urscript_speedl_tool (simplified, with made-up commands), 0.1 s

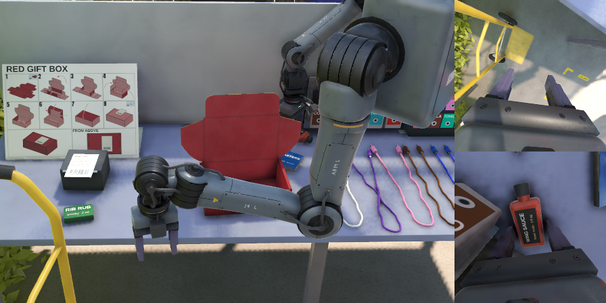R 245 977 1602, 5 100 7, -63 8 -77, 64. L -141 875 901, 0 100 0, 95 0 30, 65. Base. Camera 997, 1 56 83, 100 -2 0

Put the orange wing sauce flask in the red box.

right: speedl(in_tool([0.000, 0.000, 0.000, 0.00, 0.00, 0.00]), a=5)
right: rq_move(88)
left: speedl(in_tool([0.000, 0.000, 0.000, 0.00, 0.00, 0.00]), a=5)
left: rq_move(78)
set_base([0.000, 0.000, 0.00])
